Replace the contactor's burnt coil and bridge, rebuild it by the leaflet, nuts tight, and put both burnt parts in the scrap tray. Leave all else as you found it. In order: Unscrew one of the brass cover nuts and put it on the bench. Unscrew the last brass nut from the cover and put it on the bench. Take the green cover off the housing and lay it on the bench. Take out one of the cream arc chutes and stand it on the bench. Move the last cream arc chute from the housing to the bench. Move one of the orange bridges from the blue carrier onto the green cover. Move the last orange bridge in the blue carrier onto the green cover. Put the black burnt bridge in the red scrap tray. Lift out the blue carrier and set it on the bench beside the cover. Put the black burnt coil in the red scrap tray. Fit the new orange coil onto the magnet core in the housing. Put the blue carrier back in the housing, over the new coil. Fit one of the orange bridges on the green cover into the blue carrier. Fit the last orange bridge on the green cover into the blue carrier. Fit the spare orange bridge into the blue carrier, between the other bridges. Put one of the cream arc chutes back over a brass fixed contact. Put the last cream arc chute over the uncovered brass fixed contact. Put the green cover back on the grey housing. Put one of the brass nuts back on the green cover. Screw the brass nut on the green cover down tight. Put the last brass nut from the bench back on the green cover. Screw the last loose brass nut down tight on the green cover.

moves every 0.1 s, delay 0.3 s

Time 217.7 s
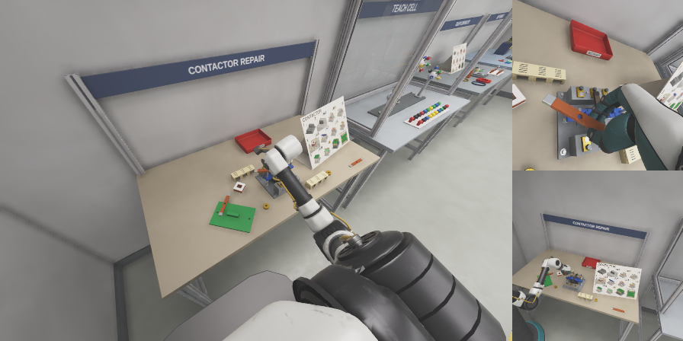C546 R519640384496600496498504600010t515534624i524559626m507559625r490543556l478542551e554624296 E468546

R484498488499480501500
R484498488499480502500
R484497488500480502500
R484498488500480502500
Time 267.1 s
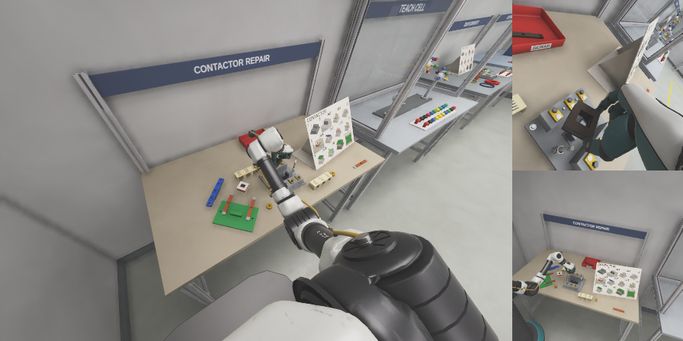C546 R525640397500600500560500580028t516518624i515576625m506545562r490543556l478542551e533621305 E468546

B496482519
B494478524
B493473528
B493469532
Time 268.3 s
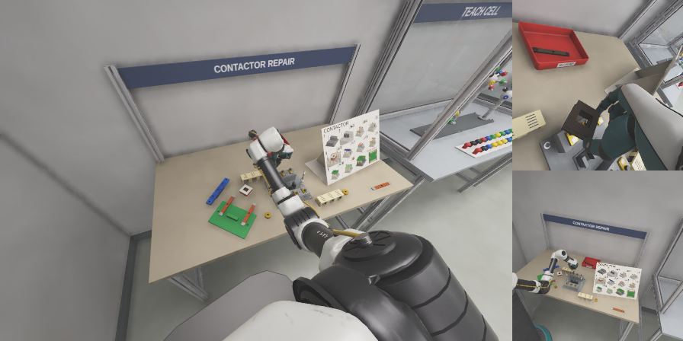C546 R525640398500600500560500580028t516518624i515576625m506545562r490543556l478542551e533621306 E469546

B490450552
B490451551
B490451551
B490451550
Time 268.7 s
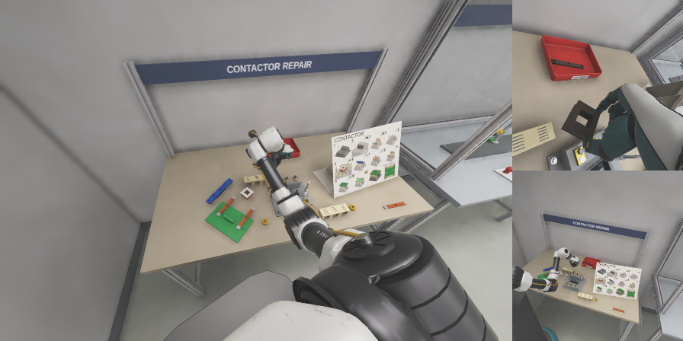C546 R525640398500600500560500580028t516518624i515576625m506545562r490543556l478542551e533621306 E468546

R500498499 B490453548
B491456545
B491459543
B492462540
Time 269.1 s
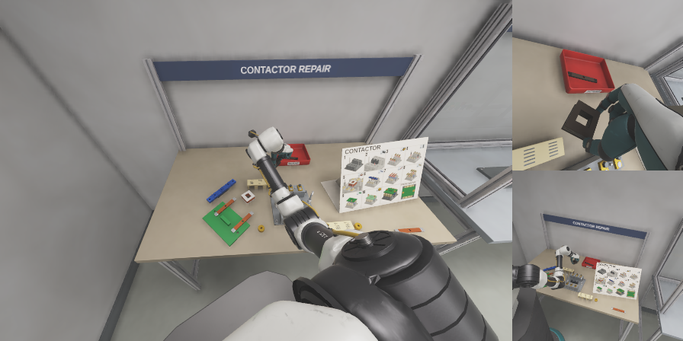C546 R525640397500600500560500580028t516518624i515576625m506545562r490543556l478542551e533621306 E468546

B492464537
B493468533
B494472529
B495476525
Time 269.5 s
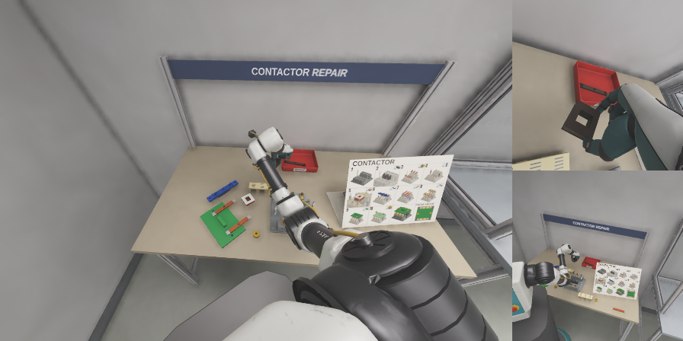C546 R525640397500600500560500580028t516518624i515576625m506545562r490543556l478542551e532621305 E468546

B495481520
B496485516
B498490510
B499495505
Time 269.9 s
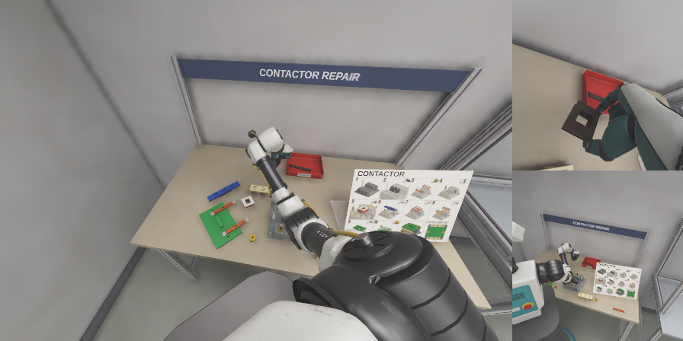C546 R525640397500600500560500580028t516518624i515576625m506545562r490543556l478542551e532621305 E468546

hold
hold
hold
hold
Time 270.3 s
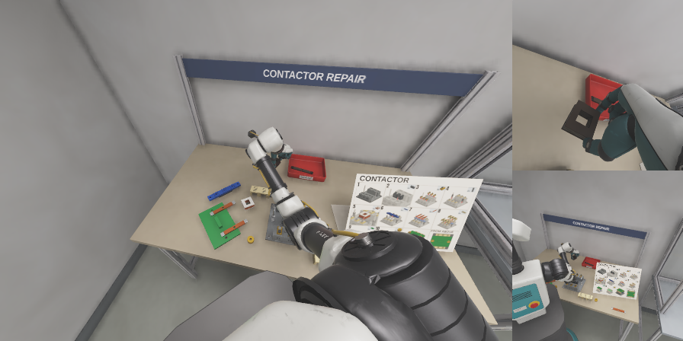C546 R525640397500600500560500580028t516518624i515576625m506545562r490543556l478542551e532621305 E468546

R502498499500499500500
R505499501500492498500
R508499504499485496500
R510500505499481495500
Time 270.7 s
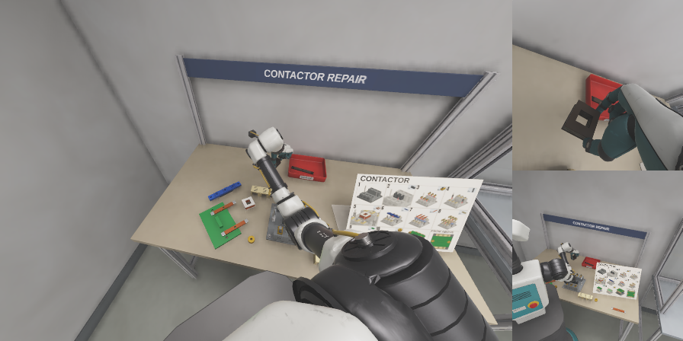C546 R525640397500600500560500580028t516518624i515576625m506545562r490543556l478542551e533621305 E469546

R511499506499481495500
R511500505499481495500
R511499505499480495500
R512500505499480495500
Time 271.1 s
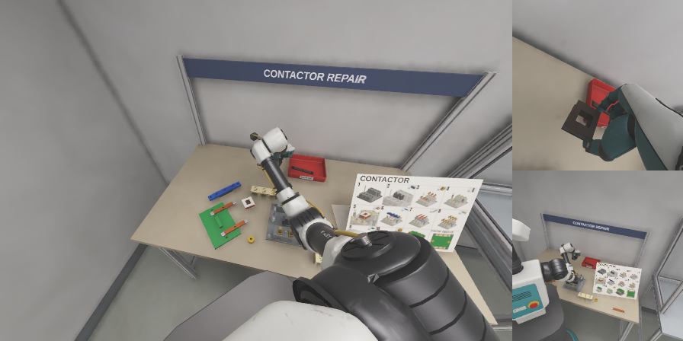C546 R528640399505600499546498589028t516518624i515576625m506545562r490543556l478542551e538621305 E468546

R512500505500481495500
R511500505500481495500
R511500504499481495500
R512500504499480494500
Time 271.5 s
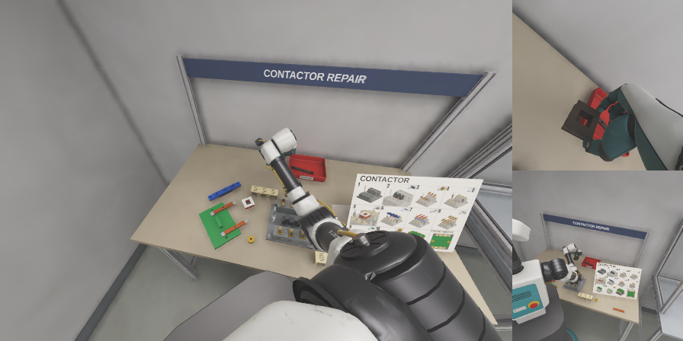C546 R533642402512599499520498598028t516518624i515576625m506545562r490543556l478542551e546620305 E468546

R512500505499480494500
R511500505499481495500
R511500505499481495500
R512500504499481495500
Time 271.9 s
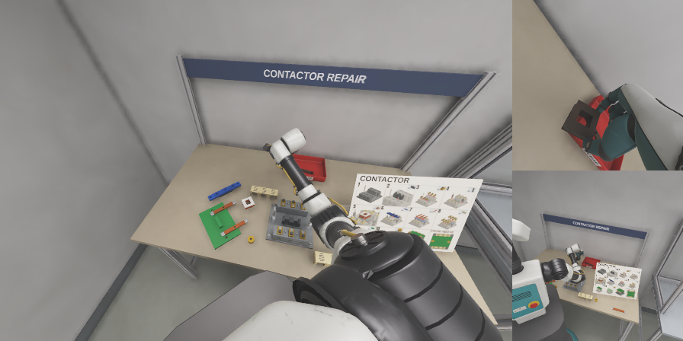C546 R538643404520598502493499600028t516518624i515576625m506545562r490543556l478542551e554618305 E468546

R511500504499481495500
R511500504499481495500
R512500505499481495500
R512500505499480495500
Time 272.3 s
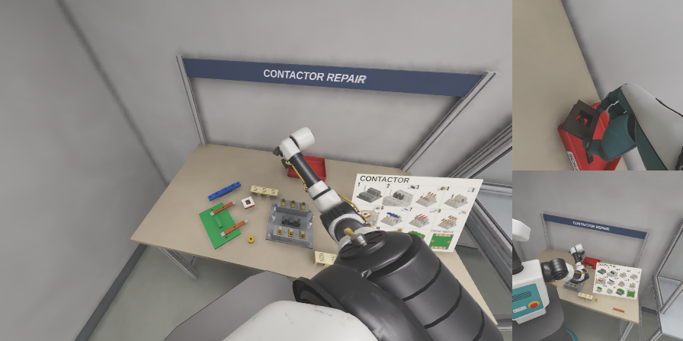C546 R543644407526596507466503594028t516518624i515576625m506545562r490543556l478542551e560614306 E468546

R512500505499480495500
R511500504499481495500
R511500504499481495500t502532491
R512500504499481495500
